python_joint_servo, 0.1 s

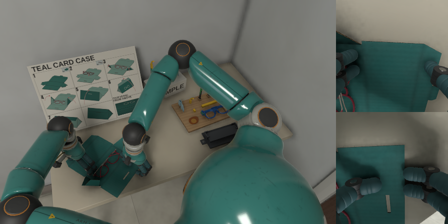R joints 137 37 -105 114 -83 60 96, 400 25 2, 8 2 -100, -99 -10 -8, 25, tips 0 -21 129, 12 21 131, -12 21 131. L joints 124 57 -98 89 -75 73 61, 566 143 17, -1 -2 -100, 99 10 -1, 87, tips 0 52 145, 12 -52 146, -12 -52 146. Torso joints 363. Base. Camera 53 318 852, 37 -54 -76, -80 -60 3
right.servo_j([2.399, 0.638, -1.837, 1.984, -1.448, 1.041, 1.668])
right.gripper.move(0.025)
right.move_thumb(0.000, -0.021, 0.129)
right.move_index(0.012, 0.021, 0.131)
right.move_middle(-0.012, 0.021, 0.131)
left.servo_j([2.159, 0.992, -1.716, 1.545, -1.312, 1.269, 1.056])
left.gripper.move(0.087)
left.move_thumb(0.000, 0.052, 0.145)
left.move_index(0.012, -0.052, 0.146)
left.move_middle(-0.012, -0.052, 0.146)
torso.move(0.363)
base.move(0.000, 0.000, 0.000)

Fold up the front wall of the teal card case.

right.servo_j([2.401, 0.639, -1.842, 1.960, -1.435, 1.040, 1.636])
right.move_index(0.012, 0.021, 0.132)
right.move_middle(-0.012, 0.020, 0.131)
left.servo_j([2.139, 0.984, -1.724, 1.537, -1.319, 1.251, 1.052])
left.gripper.move(0.088)
left.move_thumb(0.000, 0.053, 0.145)
left.move_index(0.012, -0.051, 0.147)
torso.move(0.362)
